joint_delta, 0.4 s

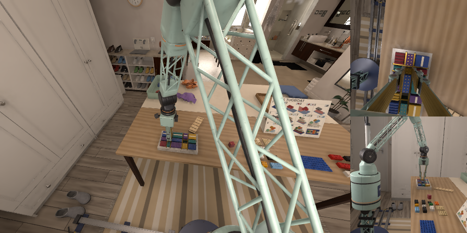R joints -30 40 119 0 22 -60, 601 334 85, 0 0 -100, 100 0 0, 26. Torso joints 147. Base. Camera 63 221 783, 73 10 -67, 13 -99 0

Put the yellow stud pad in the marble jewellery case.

R500505502500492500474 B500500500
